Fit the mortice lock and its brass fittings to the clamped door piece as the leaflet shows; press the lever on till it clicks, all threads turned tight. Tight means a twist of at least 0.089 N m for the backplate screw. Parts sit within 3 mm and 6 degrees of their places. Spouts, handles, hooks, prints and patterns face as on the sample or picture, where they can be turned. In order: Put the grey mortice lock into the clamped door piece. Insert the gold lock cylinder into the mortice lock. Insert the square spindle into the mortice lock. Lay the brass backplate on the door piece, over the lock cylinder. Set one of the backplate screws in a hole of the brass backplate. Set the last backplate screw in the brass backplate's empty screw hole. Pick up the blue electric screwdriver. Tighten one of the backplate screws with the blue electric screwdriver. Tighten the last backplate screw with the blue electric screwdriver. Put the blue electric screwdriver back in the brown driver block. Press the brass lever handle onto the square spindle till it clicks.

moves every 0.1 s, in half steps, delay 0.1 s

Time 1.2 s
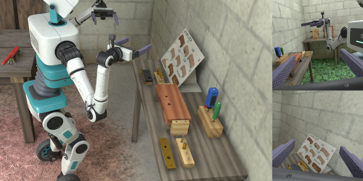C537 R518677586557507582582494443128e471747528 L469698688524507403403495476128e392738745

hold
B500500498
B500500494
B500500488
B500500481
B500500475
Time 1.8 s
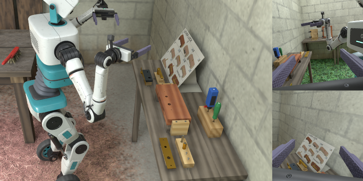C537 R517677583559507580580494441128e469747527 L471698686521507403403495478128e395738745

R499500498 B500500469
B500500464
L501500497 B500500458
B500500453
B500500447
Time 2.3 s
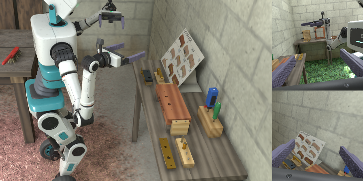C537 R511677566570507571572494430128e457747518 L479699674508507401400495492128e410738743

R499500498 B500500443
B500500439
B500500435
B500500430
B500500427
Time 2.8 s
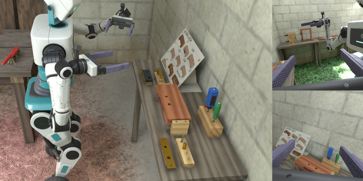C537 R494677539584507553554494416128e432747506 L489699653484507401401495515128e437738736

B500500425
B500500422
L500500500500500500500 B500500420
B500500418
B500500417
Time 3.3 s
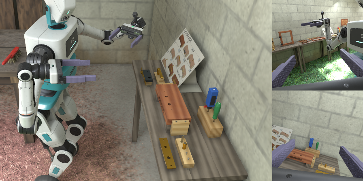C537 R465677513596507526526494404128e396747499 L493699622456507411410495544128e468738717

B500500417
B500500417
B500500416
B500500417
B500500418
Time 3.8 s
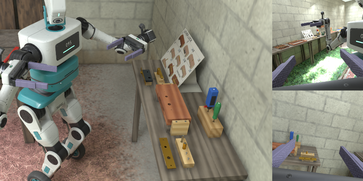C537 R426677495600507494494494400128e357747504 L488699590429507429429495570128e495738688

R500500500 B500500420
B500500422
B500500425
B500500428
B500500431
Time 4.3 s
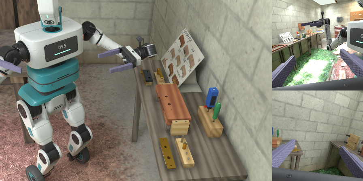C537 R387677490593507464465494407128e323747520 L474699562412507454453495588128e510737654

B500500435
B500500439
B500500443
B500500448
R502500499 B500500453
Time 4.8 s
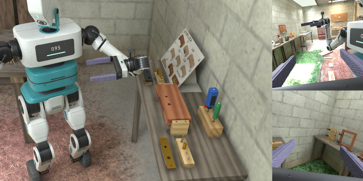C537 R356677495582507443444494418128e300747540 L458699544403507476476495597128e514738624

B500500458
B500500464
B500500470
L503500501 B500500475
R502500499 B500500481
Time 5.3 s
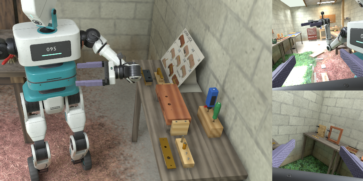C537 R338677501573507432432494427128e289747555 L446699536401507490490495599128e513738605

B500500488
R502500499 B500500494
B503500499
B511500501
B523500501
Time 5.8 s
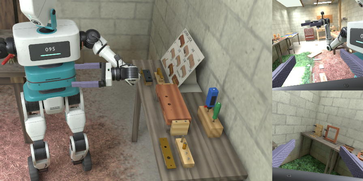C537 R335677502571507430430494429128e286747559 L444698534400507493492495600128e512738600

B535500500
B544500500
B552500501
B558500501
B562500501
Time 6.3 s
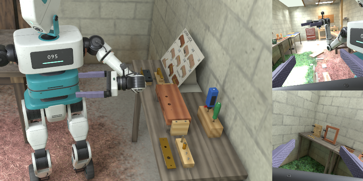C537 R343677481571507430430494429128e293747540 L452698513401507492492495600128e520738582

B564500501
B565500502
B563500502
B559500501
B553500501
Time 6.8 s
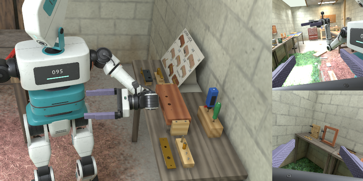C537 R357677447572507430431494428128e306747506 L466699479401507492492495600128e533737549

B545500501
B536500501
B525500500
B514500500
B504500501
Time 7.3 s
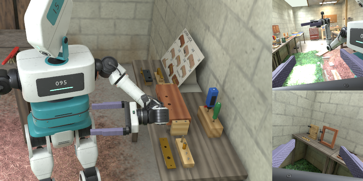C537 R365678428572507431431494428128e315747485 L474699460401507492492495600128e541737528

B500500505
B499500511
B500500518
B501500525
R502500499 L503500501 B501500532
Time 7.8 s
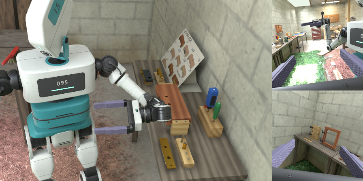C537 R370677426575507434434494425128e318747481 L477699463401507488487495599128e542737531

B500500538
B500500544
R501500502 B500500549
L500500500 B500500554
B500500559
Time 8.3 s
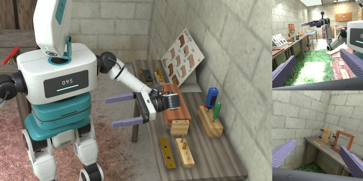C537 R391677419584507447447494415128e329747465 L491699473404507471471495596128e543737550

B500500564
B500500568
R502500499 L501500502 B500500572
B500500575
L500500500500498500500 B500500577
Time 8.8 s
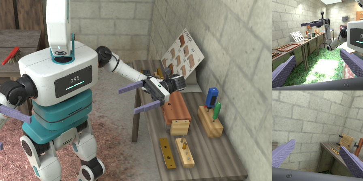C537 R426678416595507470471494405128e353747445 L507698494415507448447495585128e539737581

B500500579
B500500581
B500500583
B500500583
B500500583
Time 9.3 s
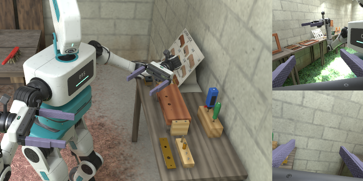C537 R466678424600507501502494400128e387747429 L520698523436507423423495564128e523738616

B500500582
B500500581
B500500579
B500500577
B500500575
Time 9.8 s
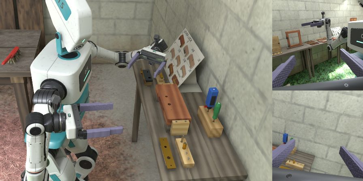C537 R502677444595507532532494406128e425747425 L522698555463507407407495537128e497738644

B500500571
B500500567
B500500563
L500500500500502500500 B500500559
B500500554
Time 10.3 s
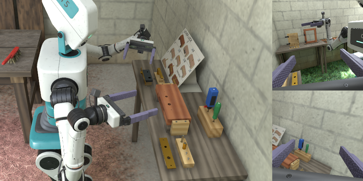C537 R526677468583507555556494417128e458747431 L517699581488507401401495512128e468738661

R499500498 L499500498 B500500548
B500500542
B500500537
B500500531
R499500498 B500500524
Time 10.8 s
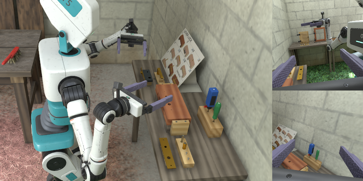C537 R538677487573507569569494428128e478747439 L510699597504507400400495495128e447738667

B500500517
R499500498 L501500497 B500500511
hold
hold
hold
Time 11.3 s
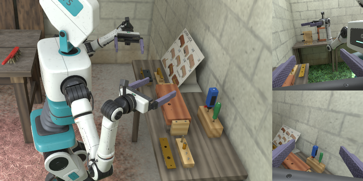C537 R540677492569507572572494431128e485747443 L508699601509507401401495491128e440738669

R500504500 L500504500
R500516500e500516500 L500516500e500516500
R500532500e500532500 L500532500e500534500
R500546500e499544503 L500546500e497544499
R500550500e496550506 L500550500e496544500
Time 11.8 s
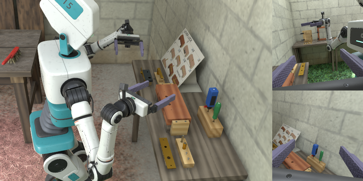C537 R540683492569507572572494431128e484751443 L508704601509507401401495491128e440741669

R501546502e497546504 L501546502e496542500
R501540502e500538500 L501538502e500540500
R500538500e501536497 L500536500e500538500
R500536500e503536496 L500536500e500538500
R500528500e505528491 L500528500e503536501
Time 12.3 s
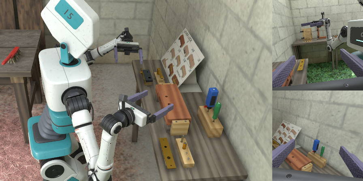C537 R540695492569507572572494431128e484764444 L508716601509507401401495491128e440753668

Re505514491 L500514500e503520501
R500502500
hold
hold
hold
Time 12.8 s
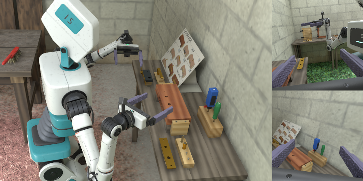C537 R540697493569507572572494431128e485767443 L508718601509507401401495491128e441757669

hold
L500502500501500502500
L505508496504498505500
L510516493511494508500
L515526490518492514500e498478514
L521536492524490517500e499466521
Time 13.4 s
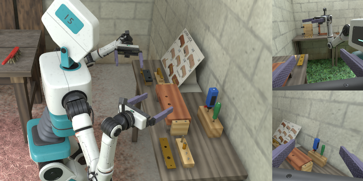C537 R540697493569507572572494431128e485767443 L509721600511513401401491488128e440756669

L526548494527484520500e495460522
L529558501533480522500e492456524
L533566513535474523500e491446527
L535572527536468525500e484444527
L533574546536464525500e479444526
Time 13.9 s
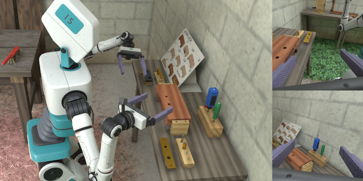C537 R541697492569507572572494431128e485767443 L517736601522544413409477465128e439745676

L532574562537460522500e475440526
L530572581536454520500e466440525
L524568597535450517500e464438522
L519560609531450514500e454446520
L509552616527450509500e456448514
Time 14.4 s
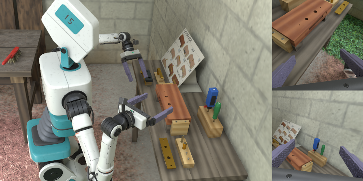C537 R540697493569507572572494431128e485767443 L525756622541574447438480424128e431729682

L502546619525450506500e449456513
Re499500498 L495538620521452503500e449464509
L488530614516454501500e452470505
L481524604513458498500e453478503
L480520592510462497500e454482502
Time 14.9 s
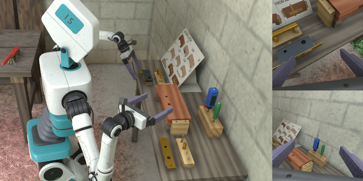C537 R541697493569507572572494431128e484767443 L524767654553583484479495402128e417718685

L479518581505466497500e458484500
L479516568505472496500e466488499
L479512554503478496500e471496499
L484510541501482497500e475496499
L487508528501486497500
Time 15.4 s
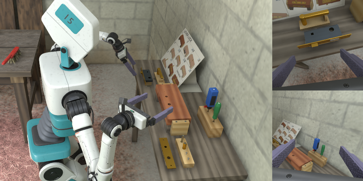C537 R540697493569507572572494431128e484767443 L518771673558582503507499400128e406714686

L493504517502492499500
hold
L499500503
hold
L500500500
L502500499500500500460
L505506497500500500460
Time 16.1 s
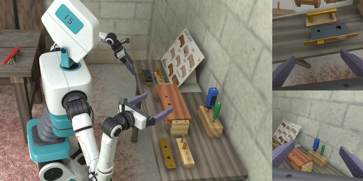C537 R540697493569507572572494431128e484767443 L517772676558581507512500401128e404714685

L513516494500498500460
L523530491500498500460
L531542490500498500460
L533540491499498498460
L534530493501498497460
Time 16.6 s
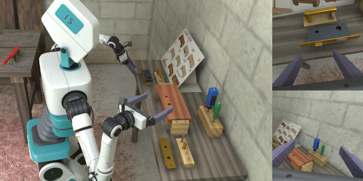C537 R540697493569507572572494431128e484767443 L522778675558581508513500401088e409714686

L530518497502498499460
L527506500500498500469
L519500502e519492498
hold
hold
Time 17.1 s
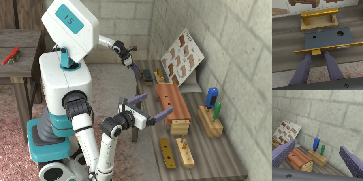C537 R541697493569507572572494431128e484767443 L529782674558581509515500401038e418714685

L500498500500500500462
hold
hold
hold
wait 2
L501486497
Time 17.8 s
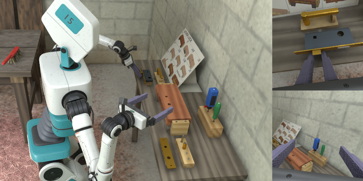C537 R540697493569507572572494431128e484767443 L529782674558581509515500401021e418714685

L498472492
L493460468
L485458441
L487462417
L496472404
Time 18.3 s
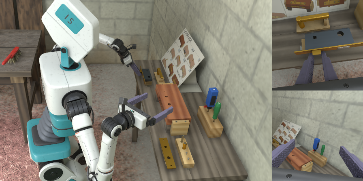C537 R541697493569507572572494431128e484767443 L527775665558581509515501401021e418712685

L504486398e548480490
L511494397e563478483
L513496398e568486481
L515498397496502497500e572488474
L516498399e577484465
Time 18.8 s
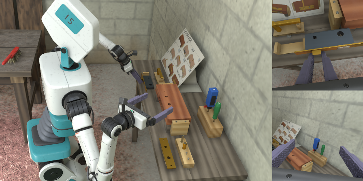C537 R541697493569507572572494431128e484767443 L529772637558581509515501401021e433707681

L514498400
L514496400
L515498397
L515498397
L514498400e575492429
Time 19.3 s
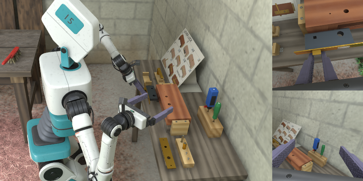C537 R541697493569507572572494431128e484767443 L533772609558581509515500401021e455704669

L516496408e564488429
L516496417
L513496438
L508496461
L503496483
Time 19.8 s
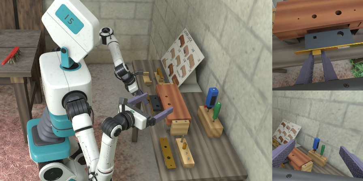C537 R541698492569507572572494431128e484767443 L537772587558581508515500401021e472703652

hold
hold
L506498504500500496500
L512498506
L513498505500498496500
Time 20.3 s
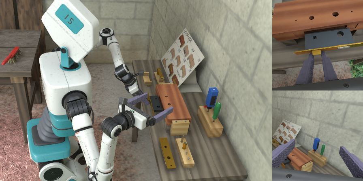C537 R541697493569507572572494431128e484767443 L538772587559580508514500401021e473703650

L513498505
L514498502
L519496502
L528496502
L535496503
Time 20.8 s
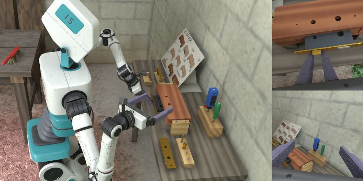C537 R541697493569507572572494431128e484767443 L543772588560580509515500401021e473704650

L536496505
L534496506
L529496504
L519496502
L514496502
